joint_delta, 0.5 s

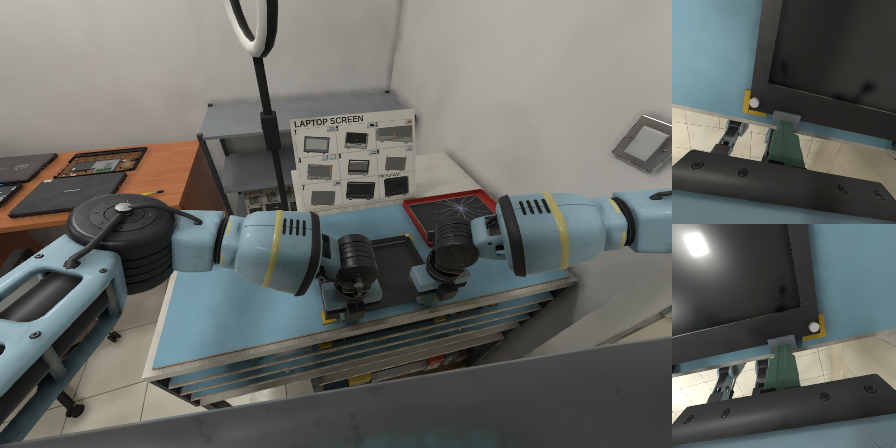R joints 102 52 -123 116 76 -62 62, 366 -268 37, 1 -1 -100, 8 -100 1, 0. L joints 92 -2 -110 88 -97 70 -82, 351 -76 37, 1 1 -100, 8 -100 0, 0. Torso joints 511. Base. Head -8 45. Camera 97 -10 589, 70 -10 -70, -14 -99 0

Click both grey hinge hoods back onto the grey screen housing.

R547525516537541460490500 L540514529540528530511500 T499 B500500500 E499500
